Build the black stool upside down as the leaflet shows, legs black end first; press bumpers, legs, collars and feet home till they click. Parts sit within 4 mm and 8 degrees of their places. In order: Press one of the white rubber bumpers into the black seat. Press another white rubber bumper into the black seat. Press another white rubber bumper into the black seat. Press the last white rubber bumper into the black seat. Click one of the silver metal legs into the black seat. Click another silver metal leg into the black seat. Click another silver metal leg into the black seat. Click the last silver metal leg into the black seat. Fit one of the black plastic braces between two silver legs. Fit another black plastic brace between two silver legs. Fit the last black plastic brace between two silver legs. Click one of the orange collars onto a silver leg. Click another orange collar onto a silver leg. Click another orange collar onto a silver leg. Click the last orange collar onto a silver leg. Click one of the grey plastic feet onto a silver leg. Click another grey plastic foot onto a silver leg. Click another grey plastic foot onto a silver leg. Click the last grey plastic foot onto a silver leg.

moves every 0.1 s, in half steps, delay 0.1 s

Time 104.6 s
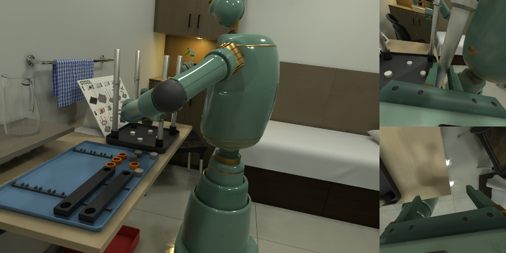C517 R495584637499600500519500598110e559559655 L479573523545525586589496455024e490531421

hold
hold
hold
L498500492
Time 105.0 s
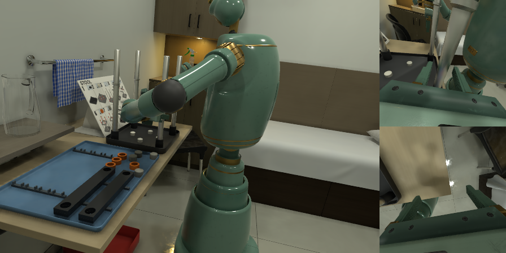C517 R495584637499600500519500598110e559559654 L479573523545525586589496455049e490531421

L491496482
L481492465498498501500
L474490448497498502507
L468492431489498504500
